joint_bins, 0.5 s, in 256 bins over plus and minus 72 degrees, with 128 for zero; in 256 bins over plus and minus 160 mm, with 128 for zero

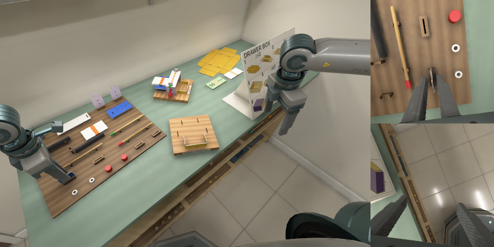R joints 110 72 -112 128 -93 94 -30, 444 -434 125, -2 -21 -98, -100 9 0, 100. L joints 107 60 -122 131 -96 71 9, 449 314 48, 0 0 -100, -87 -50 0, 19. Torso joints 654. Base. Camera 130 -19 576, 63 -16 -76, -24 -97 0

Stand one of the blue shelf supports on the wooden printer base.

128 128 128 128 128 128 128 199 127 128 128 128 128 128 129 0 128 128 128 128
